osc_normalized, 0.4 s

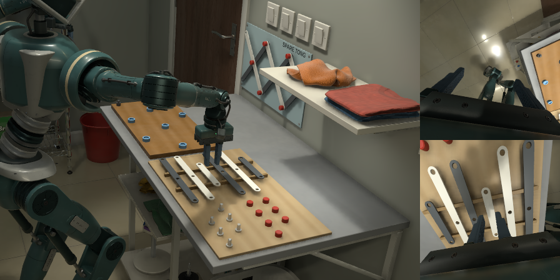R 294 -489 80, 0 0 -100, -91 42 0, 24. L 331 358 253, 0 0 -100, 42 -91 0, 110. Base. Camera -916 -1443 862, 71 57 -42, 65 -76 7

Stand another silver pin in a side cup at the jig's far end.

[-0.373, -0.461, 0.000, 0.000, 0.000, 0.000, 0.56, 0.000, 0.000, 0.000, 0.000, 0.000, 0.000, -1.00, 0.000, 0.000, 0.000]
